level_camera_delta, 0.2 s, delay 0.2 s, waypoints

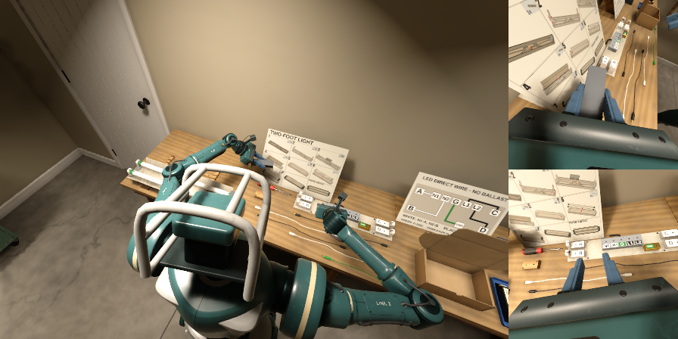R 323 836 512, 22 68 70, 96 -2 -28, 34. L 55 859 781, 78 61 -13, -15 -1 -99, 33. Base. Camera 1050, 1 76 65, 100 -1 0

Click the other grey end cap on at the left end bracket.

R500500500501500500501 L500500500500500500467 B489531519
